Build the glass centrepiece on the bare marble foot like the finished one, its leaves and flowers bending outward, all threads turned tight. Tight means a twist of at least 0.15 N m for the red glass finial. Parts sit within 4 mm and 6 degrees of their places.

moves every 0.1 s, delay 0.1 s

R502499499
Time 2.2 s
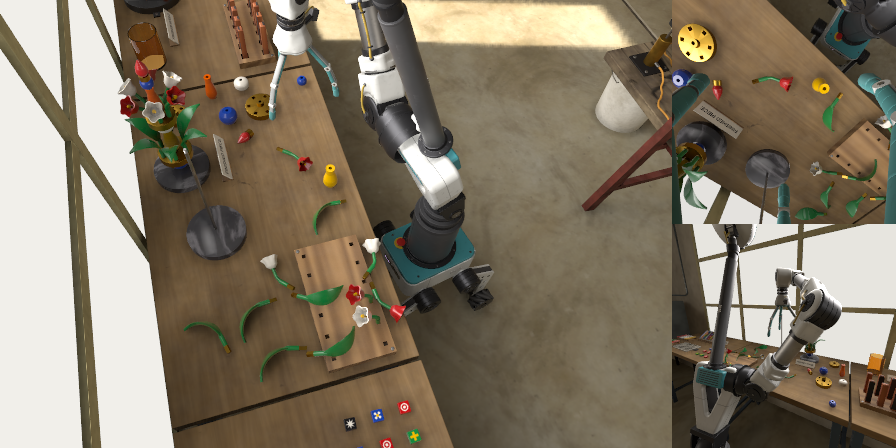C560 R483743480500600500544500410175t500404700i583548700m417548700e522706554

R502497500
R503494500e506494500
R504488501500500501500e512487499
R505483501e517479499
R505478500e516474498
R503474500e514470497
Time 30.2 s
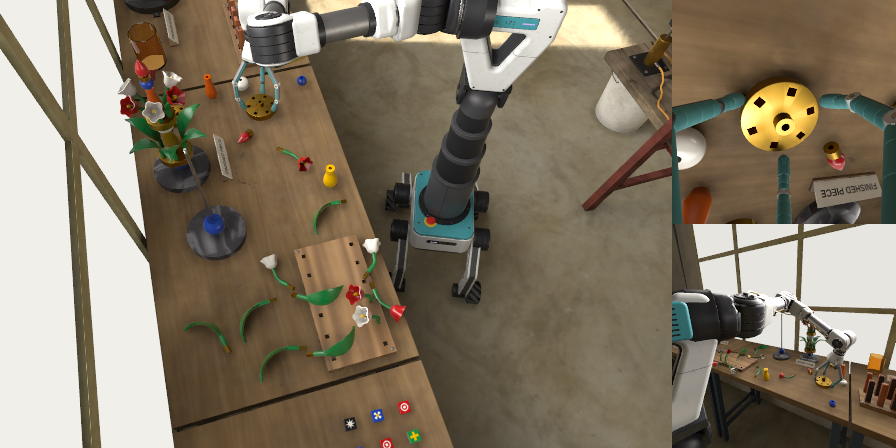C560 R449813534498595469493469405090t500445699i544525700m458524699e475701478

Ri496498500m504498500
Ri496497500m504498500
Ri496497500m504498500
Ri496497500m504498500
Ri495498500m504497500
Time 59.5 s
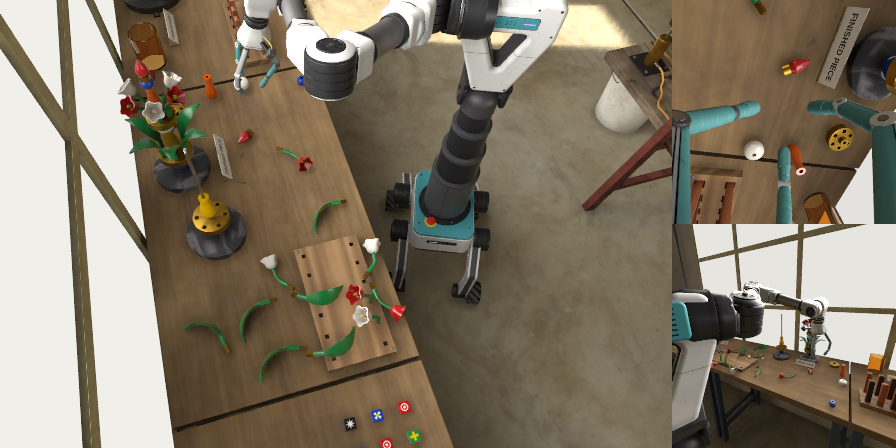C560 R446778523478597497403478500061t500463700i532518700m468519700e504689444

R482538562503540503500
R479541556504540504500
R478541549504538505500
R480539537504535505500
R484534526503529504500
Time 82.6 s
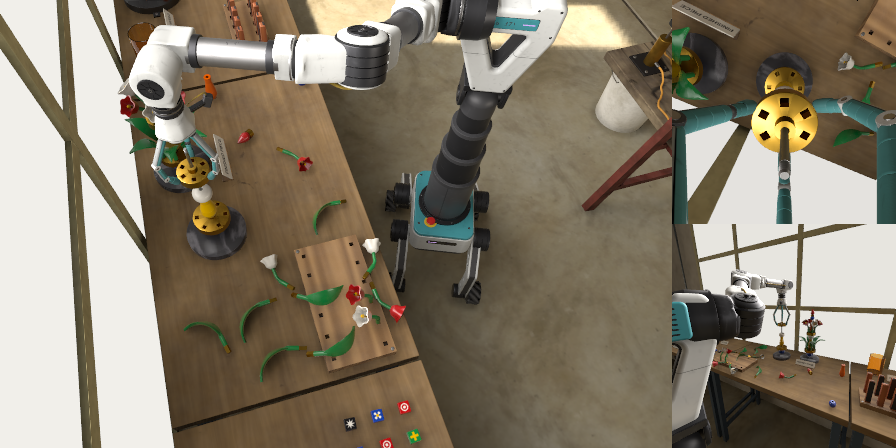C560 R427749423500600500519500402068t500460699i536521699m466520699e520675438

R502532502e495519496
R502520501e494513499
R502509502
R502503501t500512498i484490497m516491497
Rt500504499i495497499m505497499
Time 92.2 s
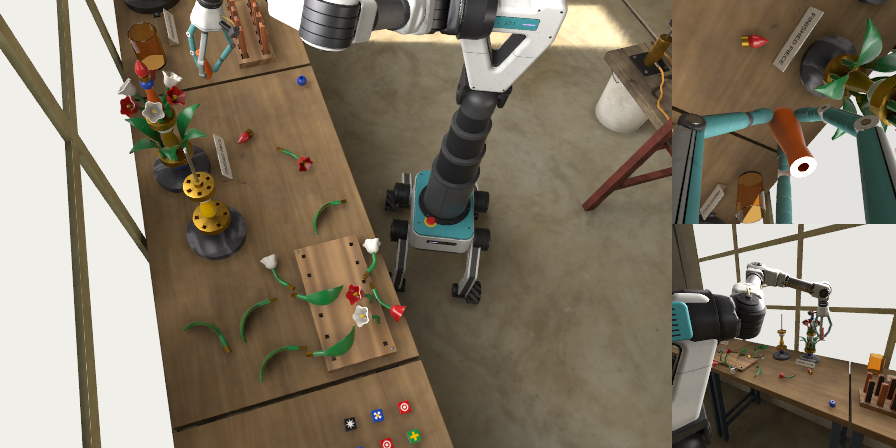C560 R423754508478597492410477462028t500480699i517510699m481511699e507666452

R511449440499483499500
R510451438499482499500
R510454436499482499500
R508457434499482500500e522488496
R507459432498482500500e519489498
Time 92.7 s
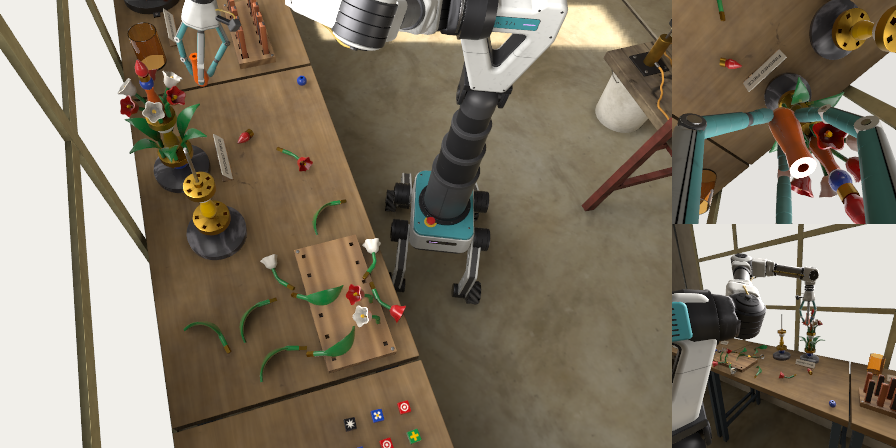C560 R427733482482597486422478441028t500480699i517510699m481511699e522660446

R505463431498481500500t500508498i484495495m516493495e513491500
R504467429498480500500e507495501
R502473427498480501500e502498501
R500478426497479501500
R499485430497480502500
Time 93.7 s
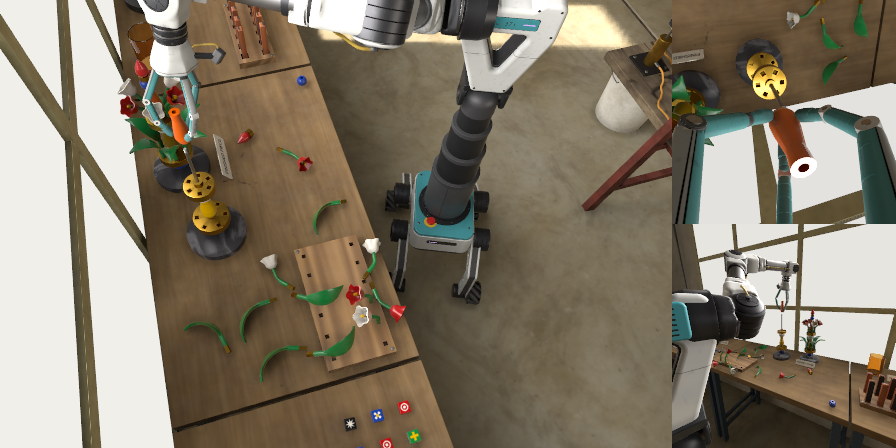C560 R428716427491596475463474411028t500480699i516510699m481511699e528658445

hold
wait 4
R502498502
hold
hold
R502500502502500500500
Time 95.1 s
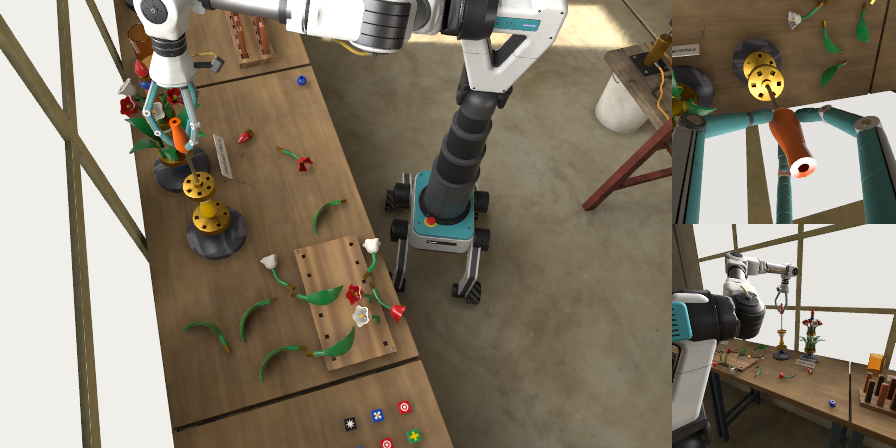C560 R428720424492597475469474409028t500480699i516510699m481511699e527659444

R502504501
Rt500507498i485496495m516495495
hold
R502498502
hold
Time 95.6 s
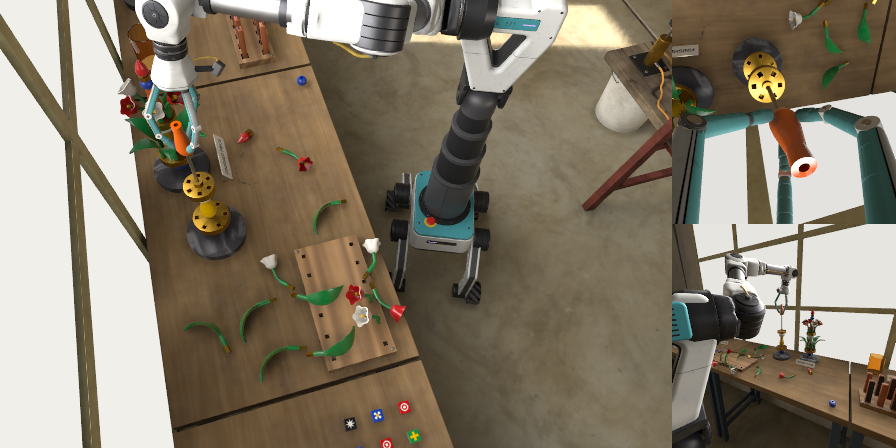C560 R428722424492597475469474409028t500481699i517511699m482512699e528660443

R502499501
R502507501
R502518501
R502531501
R501540501t500506499i483496495
R502546501e495519491
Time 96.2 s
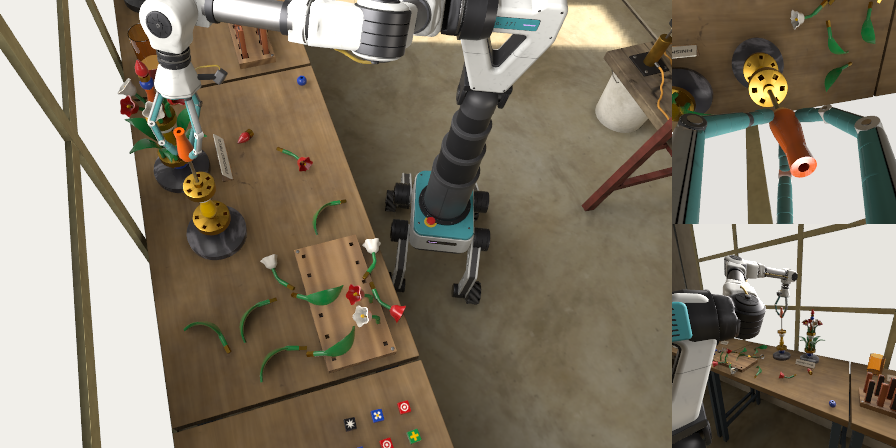C560 R428729424492597475469474409028t500481698i517511699m481512699e528662441

R502547502e494519492
R502541502e494518493
R502534502e493517494
R501523502i484495495e493513496
R501514501m517494495e494509498
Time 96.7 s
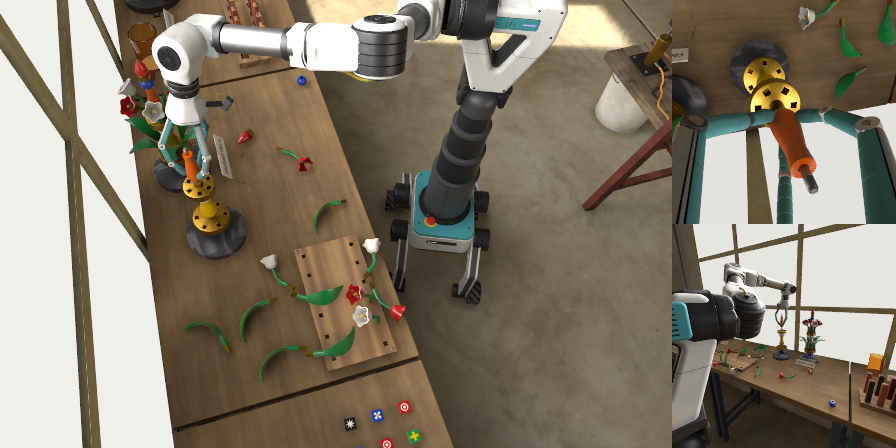C560 R428748424492597475469474409028t500481699i516511699m481512699e528669438

R502506502
R502502501t500504498i488496496m513495496
Rt500501500i496499499m504498499
Rt500499500i501500500m499500500
Rt500499500i501501500m499501500
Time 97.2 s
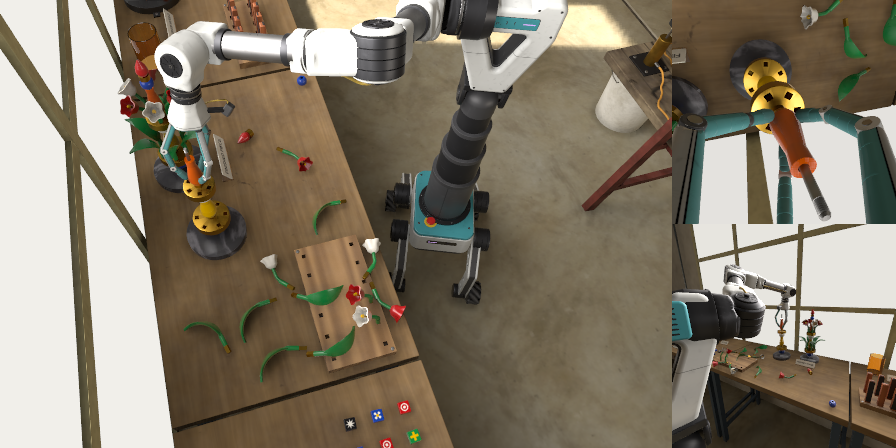C560 R428751424492597475469474409029t500481699i517511699m480513700e527671437

Rt500498500i501501500m499501500
Rt500497500i502501500m498501500
Rt500494501i505503500m496502500
Rt500488501i510505500m491505500
Ri509504500m493503500
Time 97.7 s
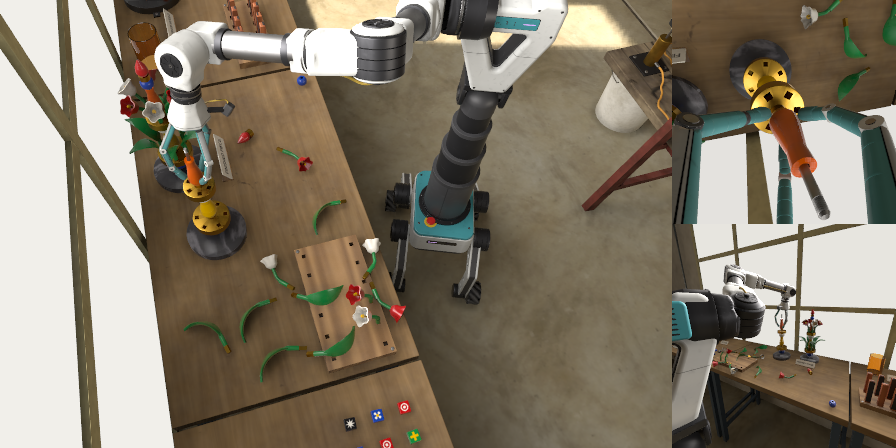C560 R428751424492597475469474409039t500475699i521514700m477515700e527671437

Rt500493500
hold
Ri501500500
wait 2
R502488504
R504477508
R508469519
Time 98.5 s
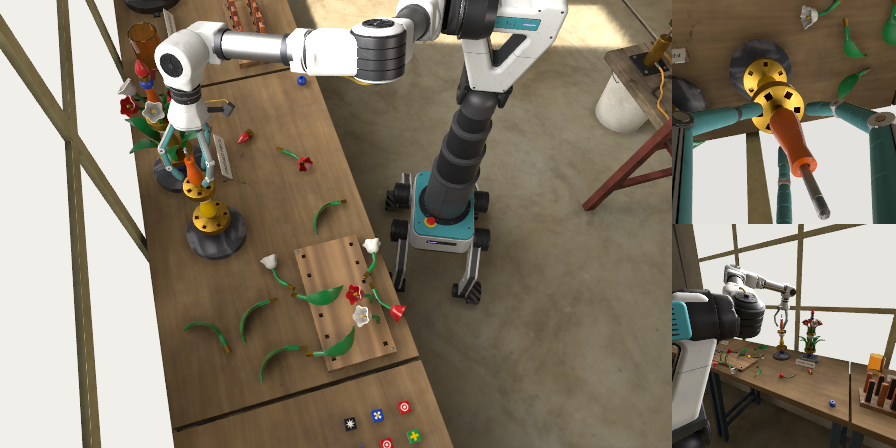C560 R428751424492597475469474409055t500466700i529517700m471517700e527671437

R513471533t500503500i497498500m503498500
R515479550499499501500i497498499m503498499
R516489564499498501500t500507499i491495498m509495498
R516502573498497501500t500501500i499500500m501499500e492481516
R516512577498496501500t500504499i495497499m505497499
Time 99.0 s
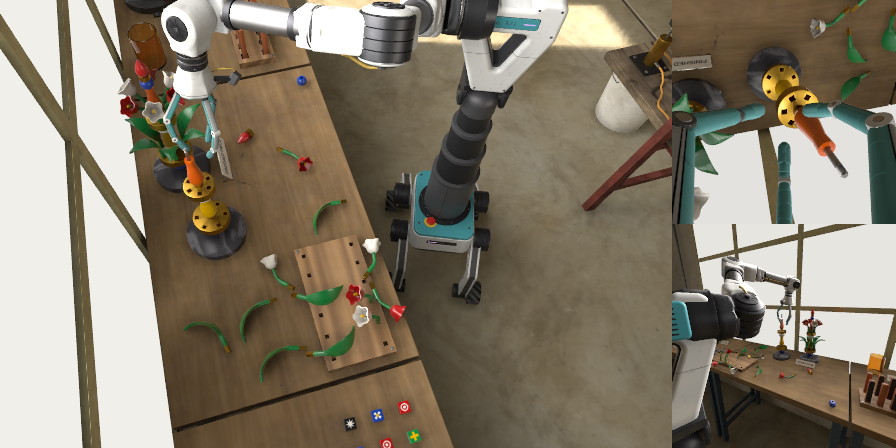C560 R432740439491596474470473409046t500470699i525514699m474515699e531663440

R517520578499496501500t500499501i502501501m498501501
R518524576500496501500
R520528574500497501500
R522530573500497501500
R524531572500497501500e468496523
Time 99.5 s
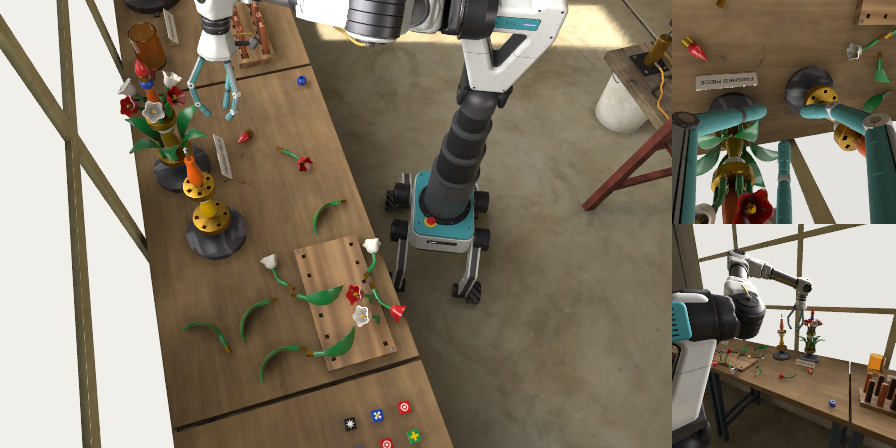C560 R439749471491595471476470408044t500471700i524514699m475514699e525657447

R525532571500497501500e465498526
R525533570501497501500e462500528
R526534569501497501500
R527535567502497500500
R528536567502497500500
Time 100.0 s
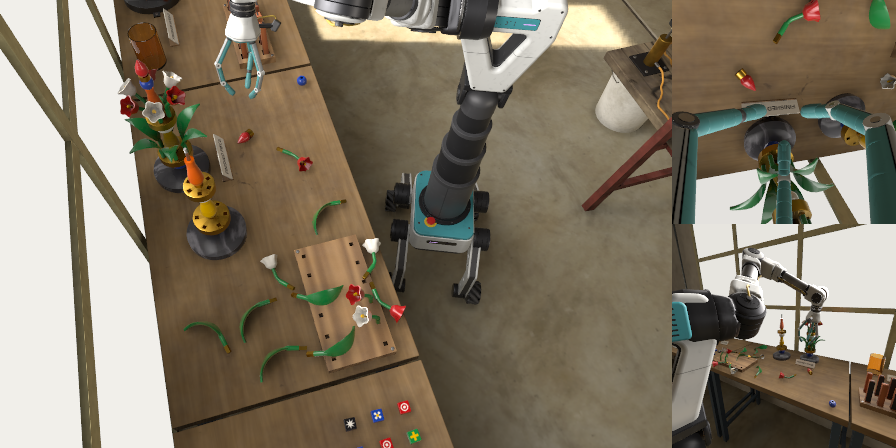C560 R447761498490595470480469407045t500471700i524514699m475515699e511655458

R529537566502497500500
R531537565502497500500
R532538564502496500500
R533538563502496500500
R533539562503496499500
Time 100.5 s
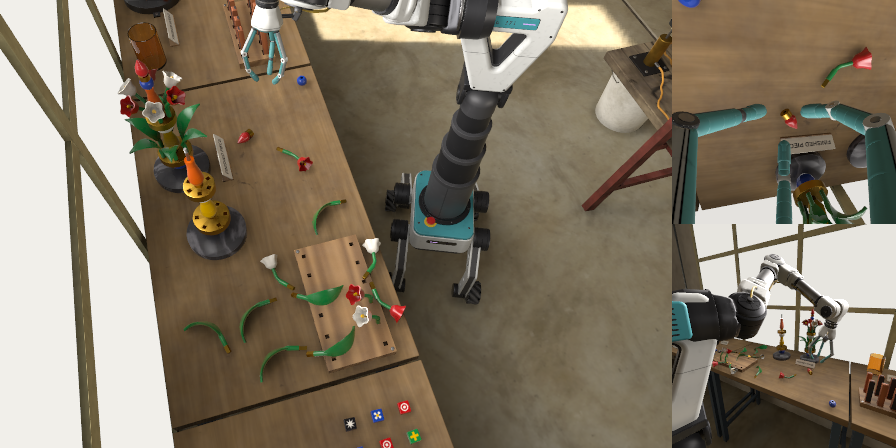C560 R460779529491595472484471406045t500471700i524514699m475515699e492661474

R535540560503496499500
R536540556503496498500
R537540551503495498500
R531536541503495498500
R525531531502496498500
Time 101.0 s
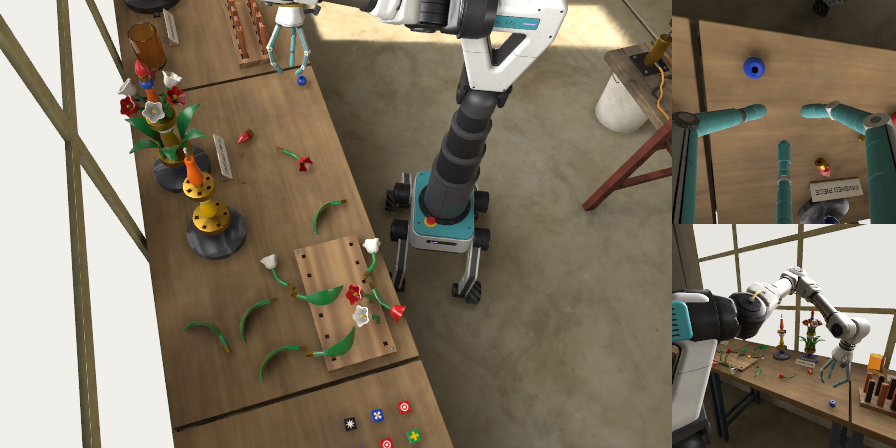C560 R475797553495596474490474404045t500471700i524514699m475515699e476675496

R515519518502497498500
R508509508
hold
hold
R501499500
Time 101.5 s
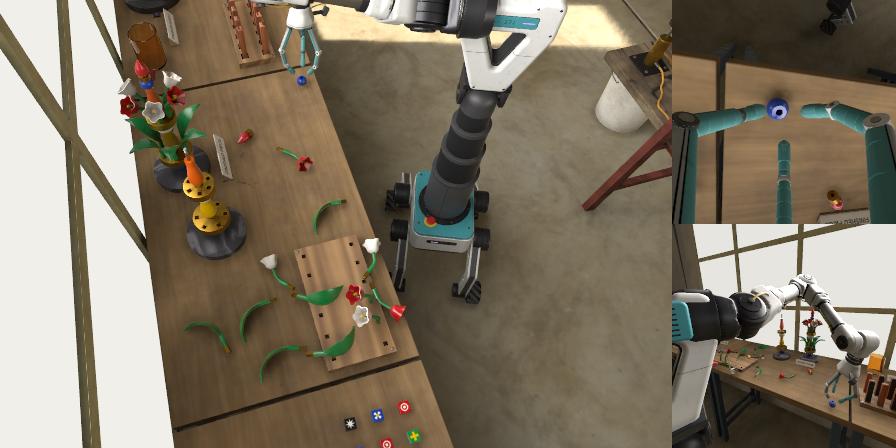C560 R481805562498597476493476403045t500471700i524514699m475515699e471682504

hold
hold
R501499499
hold
R500499499
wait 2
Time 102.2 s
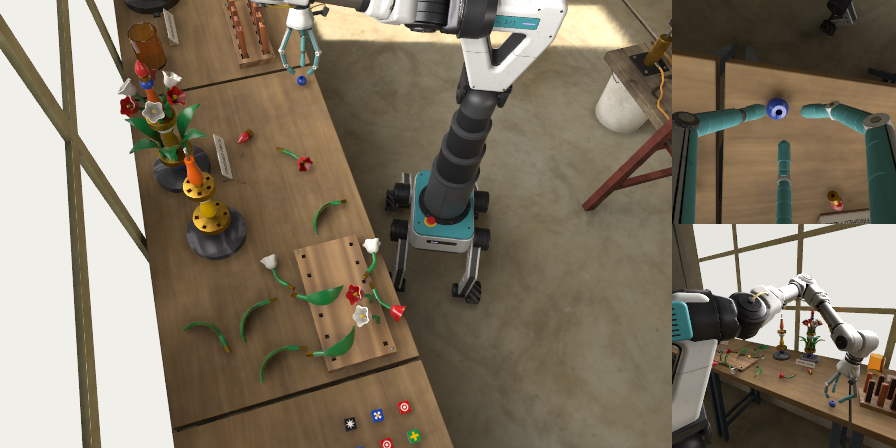C560 R481805562498597476493476403045t500471700i524514699m475515699e471682504

hold
R501512499
R500524499
R500532499499500500500
R500529500
R501519500
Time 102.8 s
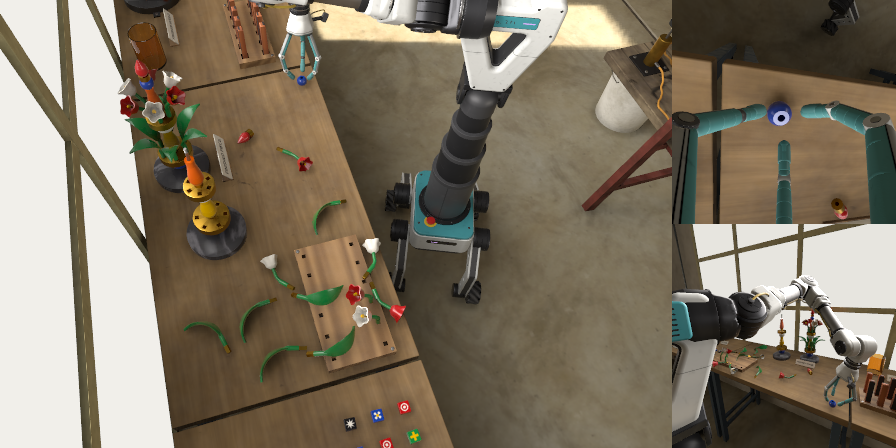C560 R481812561499597476493476403045t500471700i524514699m475515699e470685507

hold
hold
Rt500503500i498499500m502498500
Rt500505500i496498500m504497500
hold
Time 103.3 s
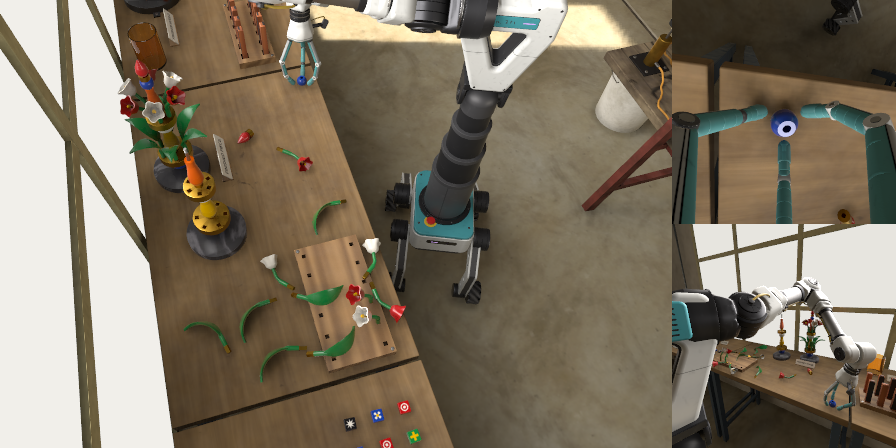C560 R481816562499597476493476403043t500472700i524514699m475514699e469687509

Rt500505500i496498500m504498500
Rt500505500i496498500m504498500
Rt500505500i496498500m504498500
Rt500505500i496497500m504498500
Rt500502499i498498499m503498499
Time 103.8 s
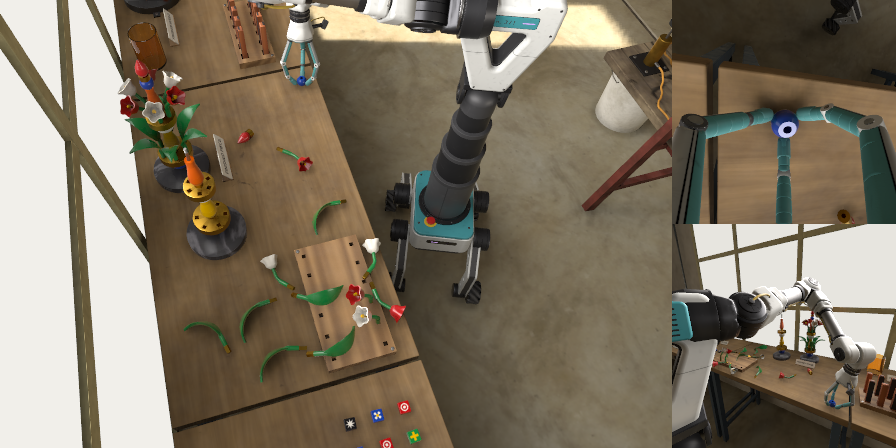C560 R481817561499597476493476403029t500480700i519511700m481511700e469687509

Rt500505498i492495497m508495497
Rt500509496i487492495m513492495
Rt500511496i486492495m514492495
hold
Rm513492496
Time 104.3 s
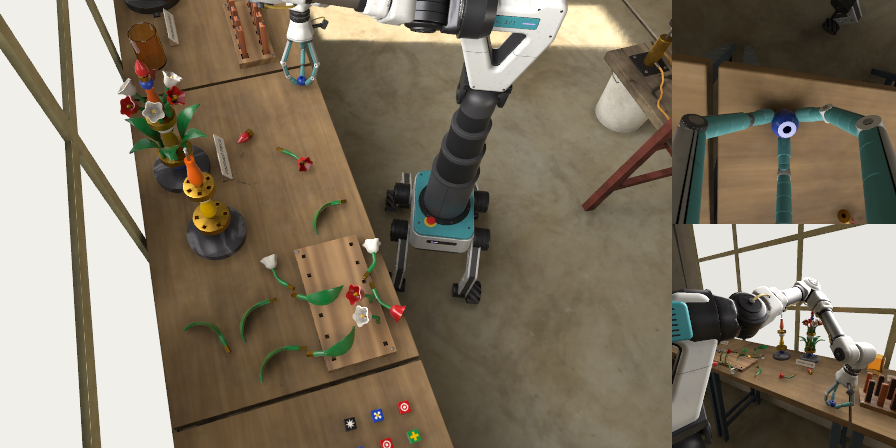C560 R481817561499597476493475403026t500482699i518510699m483510699e469687509

Rt500510498
hold
hold
R500486497
R498473492
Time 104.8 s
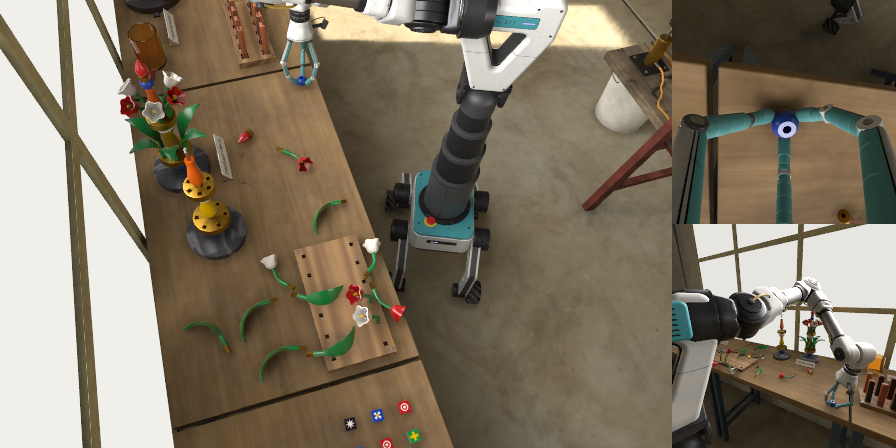C560 R481817561499597476493476403026t500482699i517511699m483510699e469687509

R491458481
R485452468
R479448456e528456451
R477448450500500500500
R476448447
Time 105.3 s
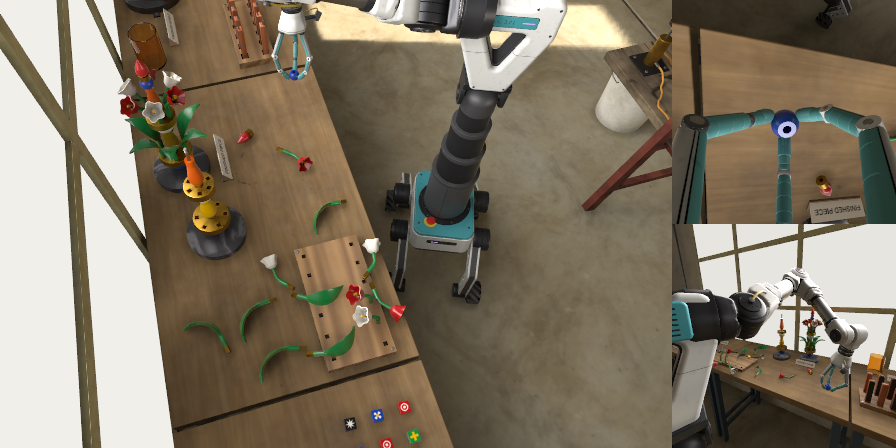C560 R476801552498597476493476403026t500482699i517511699m483510699e476675496

R475449445500500500500
R475450443500500500500
R474451443
R475453443500500500500
R475453443
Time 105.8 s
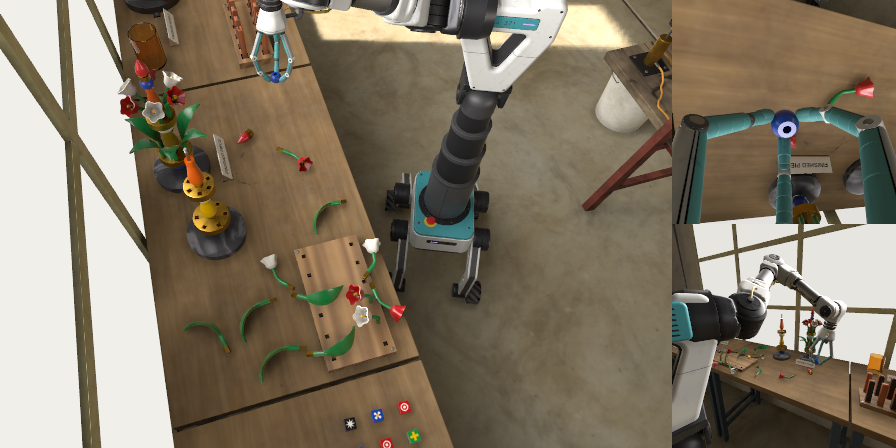C560 R464778526498597477493477403026t500482699i517511699m483510699e495660472

R476454442
R476454441
R476455440
R476455440500500500500
R477456440
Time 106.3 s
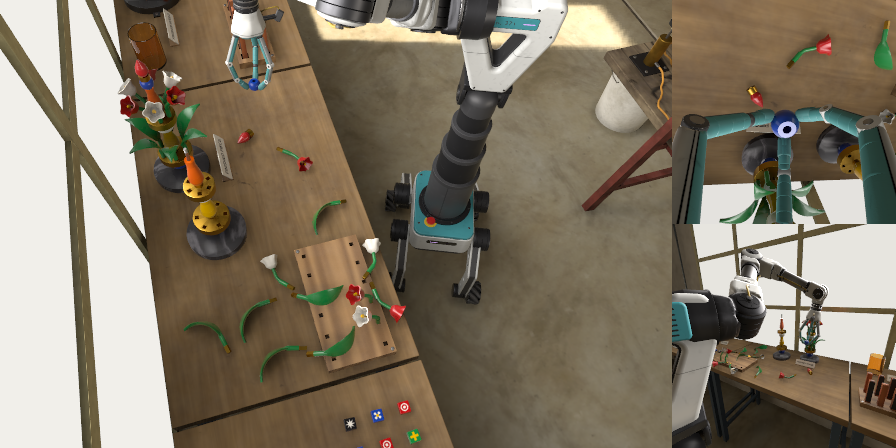C560 R454761503498597478493478403026t500482699i517511699m483510699e513655456

R477457439e521499487
R478457438
R478458438499500500500
R478458438
R479460437t500510497m512491496
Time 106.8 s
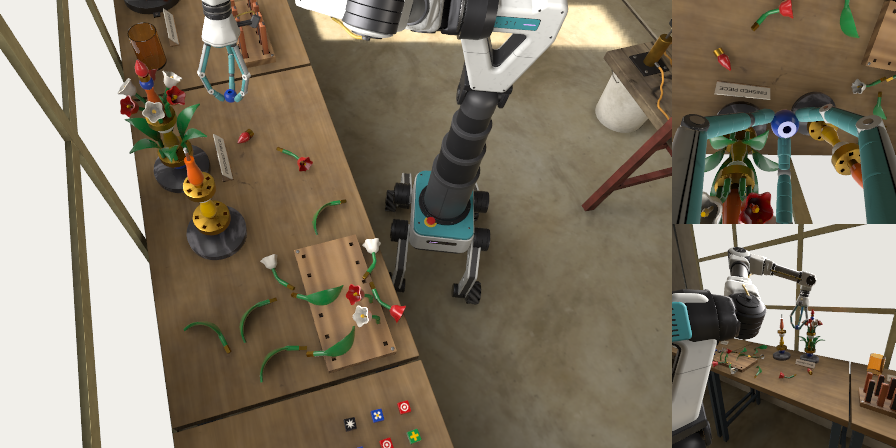C560 R442741474499598479493478403026t500482699i517511699m483510699e525655448

R479460436
R480462435
R481463434
R482466434e485507503
R484471437499500500500e482507505
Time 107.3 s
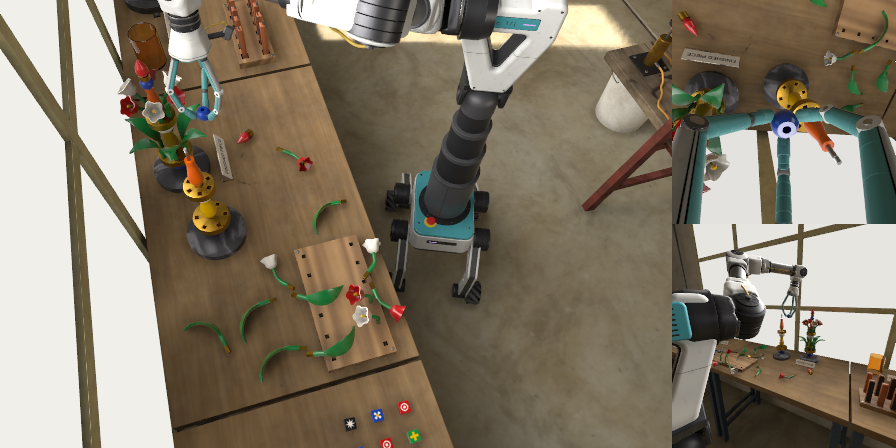C560 R433725446499598479493479403026t500482699i517511699m482510699e527658445

R486478443
R490489455
R494498468
R498502482i488491496m513492495
R500501493
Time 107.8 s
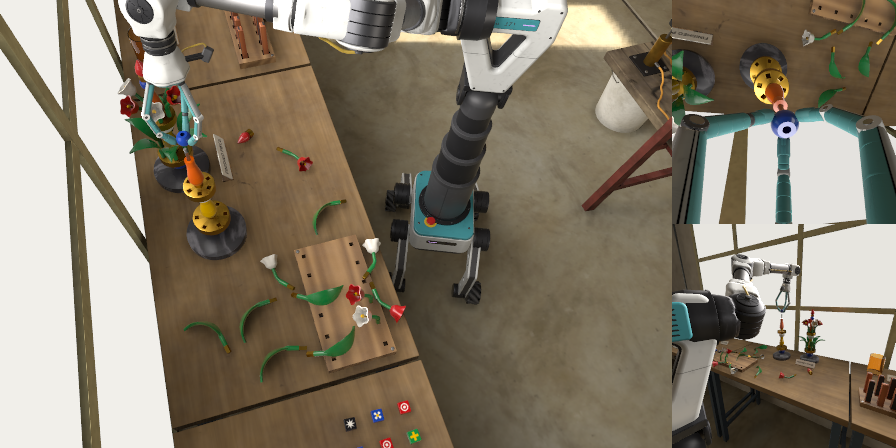C560 R428720424500598479493479403026t500482699i517511699m482510699e521661446

hold
hold
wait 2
R502498502
R503497503
hold
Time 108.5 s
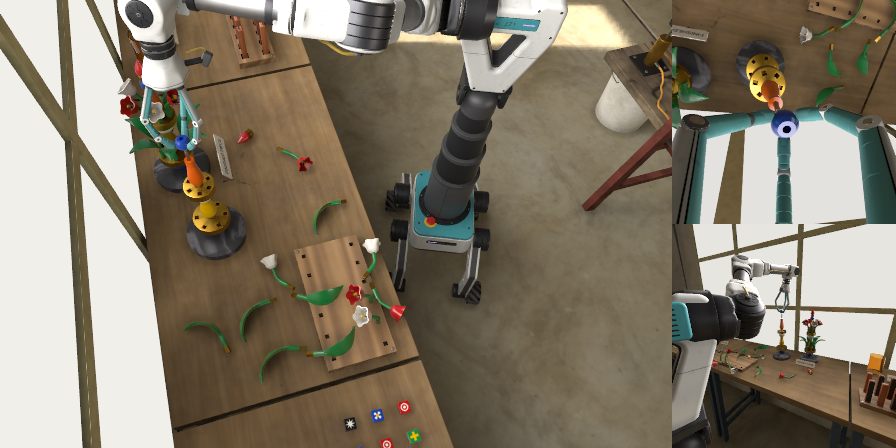C560 R427720423499598478493478403026t500482699i518510699m483510699e521661446

hold
hold
hold
R500501500502500500500
R499504499504500499500
R499507499504500499500
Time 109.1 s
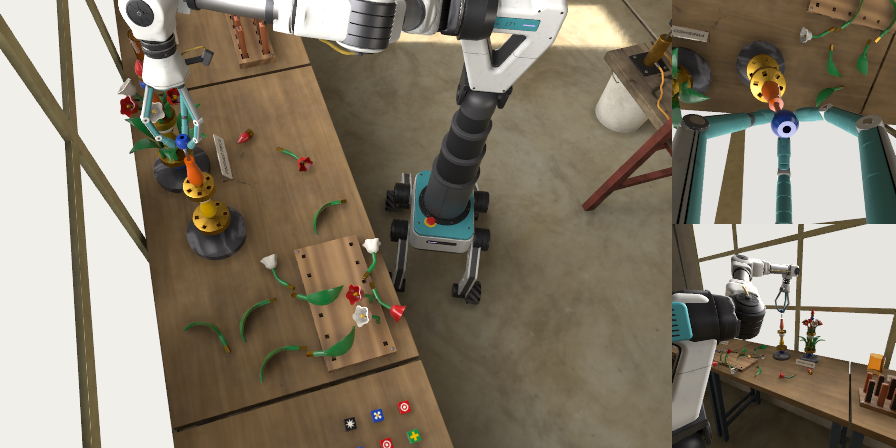C560 R428720424499598478493478403026t500482699i518510699m483510699e521661446

R500508500
R501508502
R502506502
R502504501
hold
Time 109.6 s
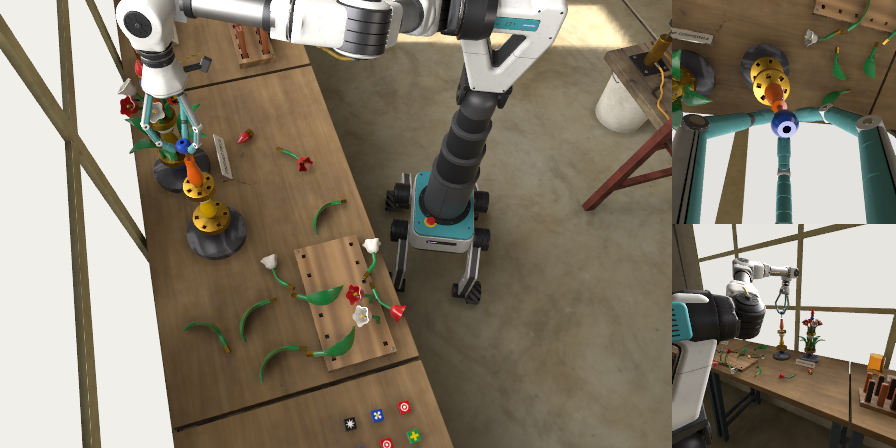C560 R427724424500598482493482402026t500482699i518510699m483510699e520664445

hold
hold
hold
R502508502
R502517502
R502521502
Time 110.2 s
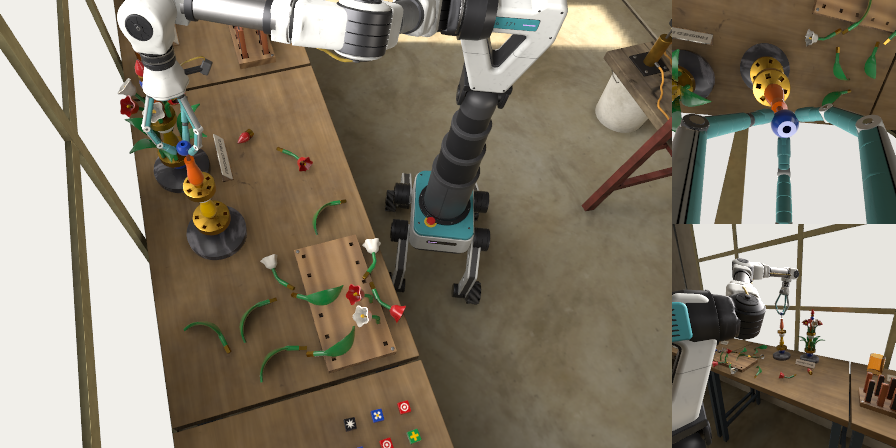C560 R427726423500598482493482402026t500482699i518510699m483510699e520664444

R502517501
R502509501
Rt500508498i490494497m509494497
Rt500503499i497498499m503498499
Rt500499500i501500500m499500500
Rt500499500i501501500m499501500
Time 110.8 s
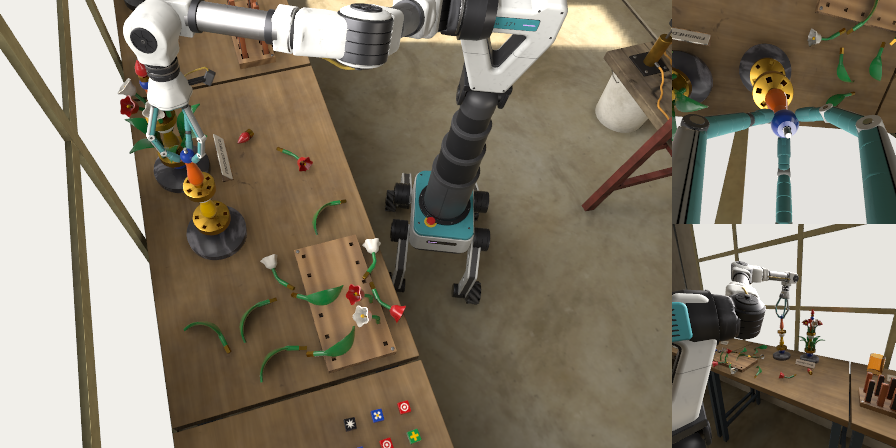C560 R427732424500598482493482402026t500481699i518510699m483510699e521667442

Rt500498500i502501500m499501500
Rt500498500i502501500m498501500
Rt500494500i505502500m495503500
Rt500491500i507504500m493504500
Rt500492500i505503500
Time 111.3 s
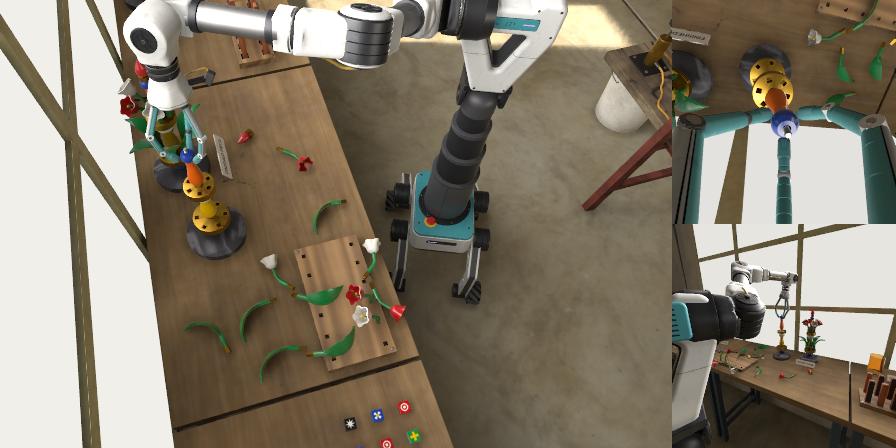C560 R427732423500598482493482402034t500477699i521512699m480512699e521667442

Ri503502500
hold
Rm499500500
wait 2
R501488503
R502477507
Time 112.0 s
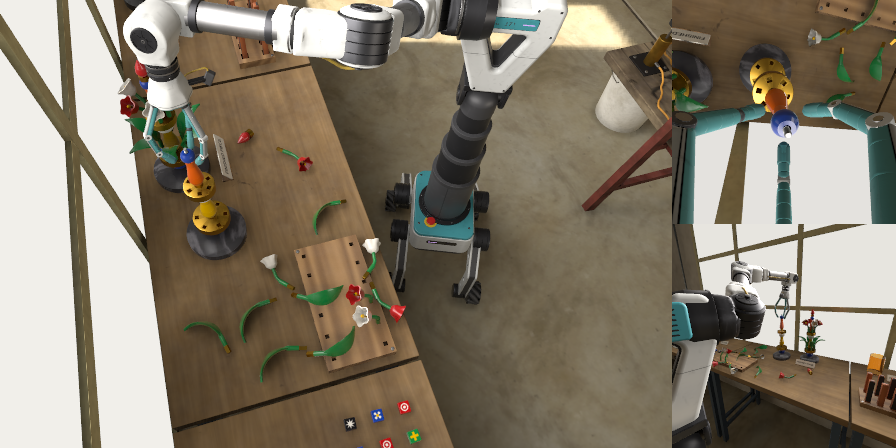C560 R427732423500598482493482402048t500469699i527515699m473515699e521667442

R502470519
R505473532t500503500i498499500m502499500
R518490543i497498500m503499500
R532508546t500507498i491495498m509495498e524489494
R541528547502504499500t500502500i498499500m502499500e530497487
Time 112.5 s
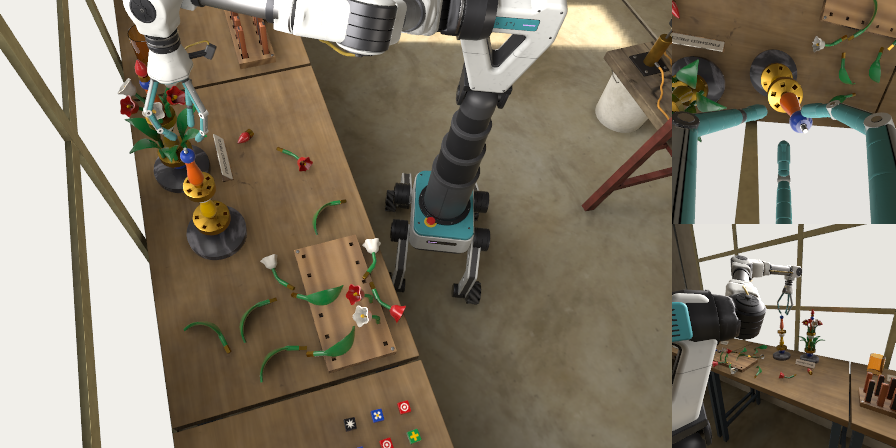C560 R429724434500598481493481402043t500472699i524514699m476514699e522662445

R541540547505509499500t500504499i496498499m504498499
R534551547508517497500t500498501i503502501m497502501
R526556547511523497500m498501501
R518559547513528496500t500498501
R512560547514531497500
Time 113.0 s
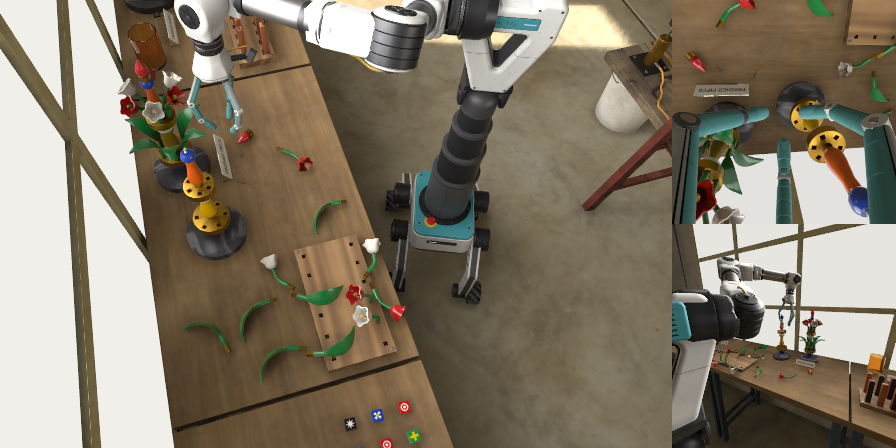C560 R444743454500599490473490404040t500474699i523513699m477513699e534665438

R507561547514533499500e487547484
R503561547514534500500e485551486
R499562546514534502500e480554490
R495562546514533503500
R492563544514532505500
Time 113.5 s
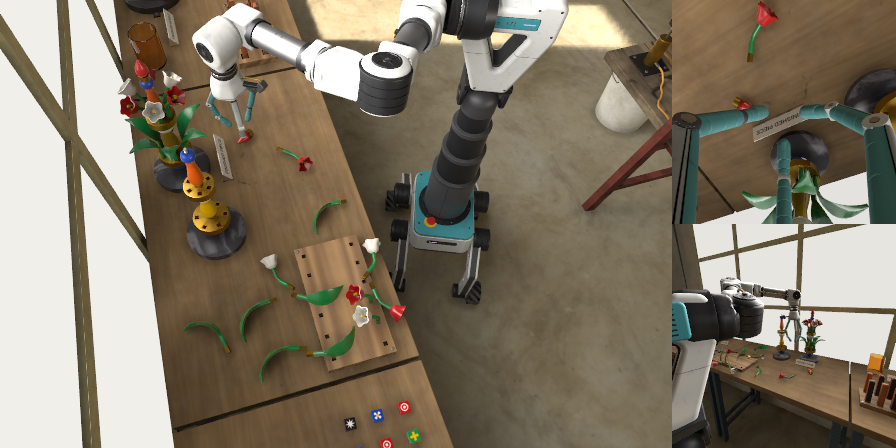C560 R445770475501599510431508428040t500473700i523513699m477513700e530685430

R490562543514531506500
R490560540513529507500
R490555535511526507500
R492547528509521506500
R495537521507515505500
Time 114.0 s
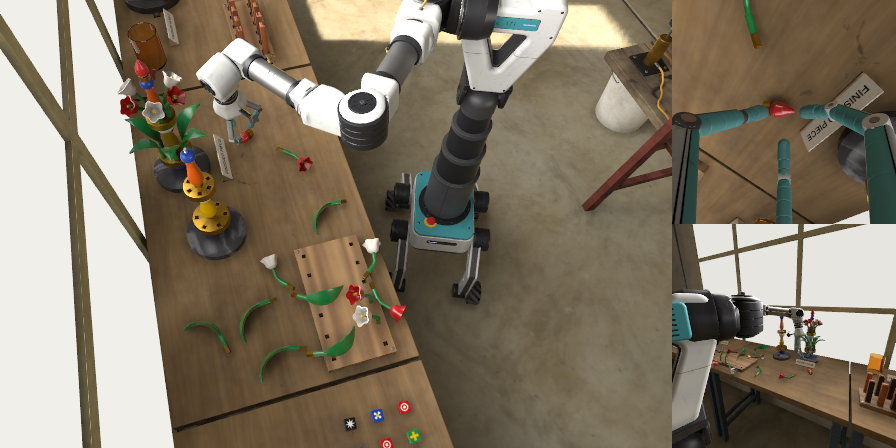C560 R441796493501596529407511466040t500473700i523513699m477513700e522709430

R498522512504509503500
hold
R501501502500501501500
hold
hold
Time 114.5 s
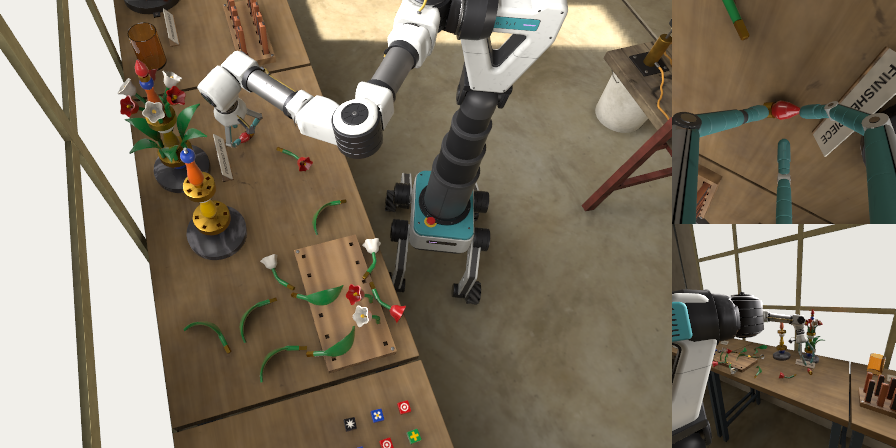C560 R440803497502594533403510477040t500473700i523513699m477513700e520718431

hold
hold
R501498500
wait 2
R501507503
R500516505
R500523508
R500524509
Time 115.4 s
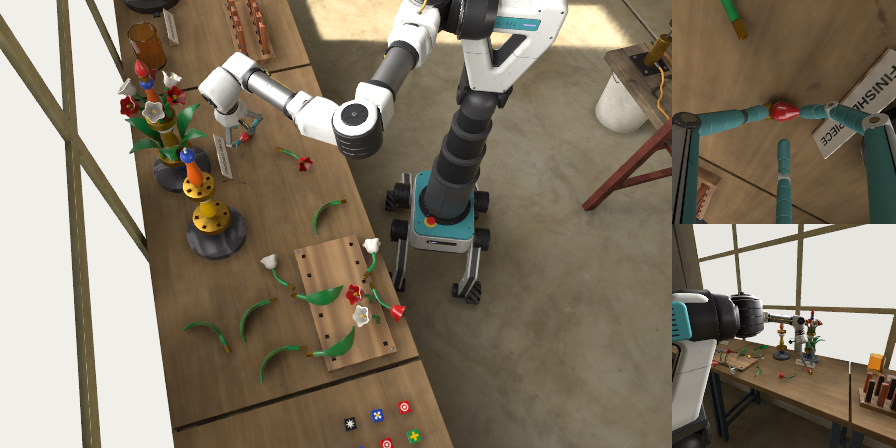C560 R440806498501594533403510477040t500473700i523513699m477513700e520720431

R501522509
R501518508
R501511506
hold
hold
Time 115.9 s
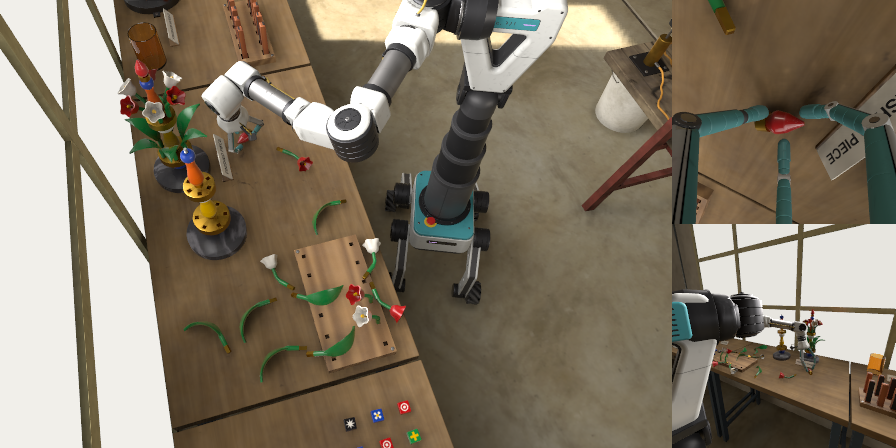C560 R439815501502594533403510477040t500473700i523513699m477513700e518725433

Rt500503500i498499500m502499500
Rt500505500i496498500m504498500
Rt500505500m504498500
Rt500505500i497498500m504498500
Rt500505500i497498500m504497500
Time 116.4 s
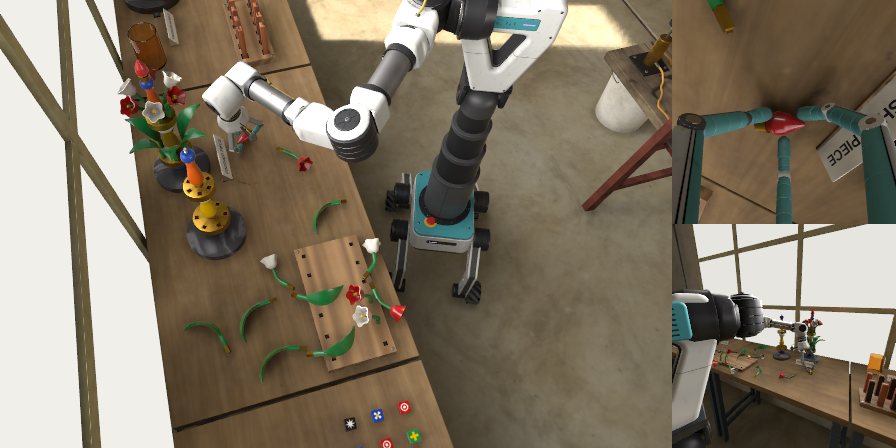C560 R439815501501594533403509477032t500478699i520512699m481511699e518725433

Rt500505500i497498500m504497500
Rt500500499i497498501m500499500
Rt500499500i496498501
Ri496498500
Rt500503499i496498498m505497498
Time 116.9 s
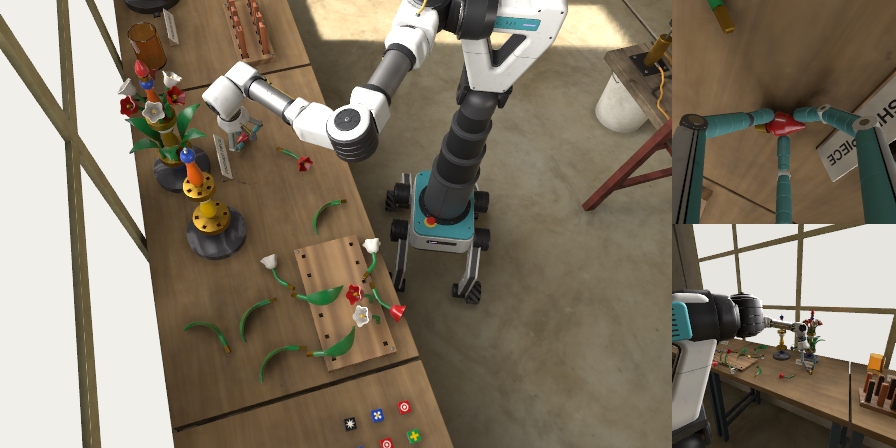C560 R439815501501594533403509477027t500480699i516509700m481510700e518725433

Rt500509497i489494495m513493496
Rt500512496i486492494m517491494
hold
Ri488495496
Rm516490494
hold
